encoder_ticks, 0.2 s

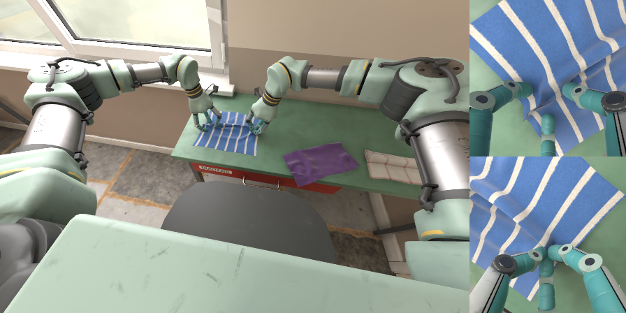R joints 96 14 -108 80 -95 73 -48, 549 10 772, 0 24 -97, -1 -97 -24, 0, tips 0 -7 147, 9 4 147, -4 1 145. L joints 90 40 -100 84 -102 83 -73, 559 201 758, -1 -24 -97, -1 -97 24, 42, tips 0 29 147, 25 -14 146, -25 -14 146. Torso joints 220. Base. Head 10 56. Camera 96 13 1243, 55 10 -83, 17 -98 0
3139,2205,818,2959,965,2881,1503,0,0,-7,147,9,4,147,-4,1,145,3070,2502,910,3008,883,2996,1217,42,0,29,147,25,-14,146,-25,-14,146,220,0,0,2048,2162,2686

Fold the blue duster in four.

3139,2205,818,2959,965,2882,1503,43,0,24,124,-28,-17,112,28,-16,114,3066,2504,909,3007,884,2993,1213,34,0,24,147,23,-13,147,-22,-13,147,220,0,0,2048,2162,2686
